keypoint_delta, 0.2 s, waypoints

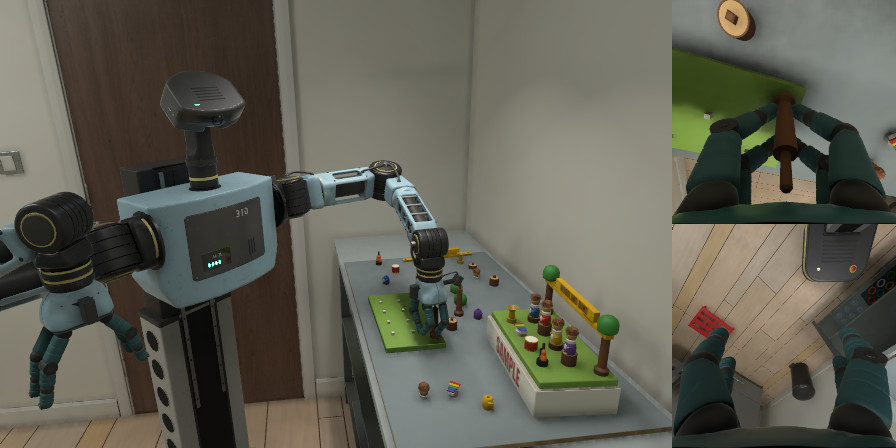R -366 382 565, 0 100 0, 65 0 76, 112, tips 19 -66 131, 19 66 131, -19 66 131, -19 -66 131. L 197 591 989, 0 100 0, 35 0 -94, 10, tips 19 14 130, 19 -12 131, -19 -5 128, -19 5 128. Base. Camera 652, -1 30 95, 100 5 0

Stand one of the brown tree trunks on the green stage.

R500500499t500500500i500500500m500500500r500500500 L500502502494500508506500492t500486495i500522489m500513493r500486493 B500500500
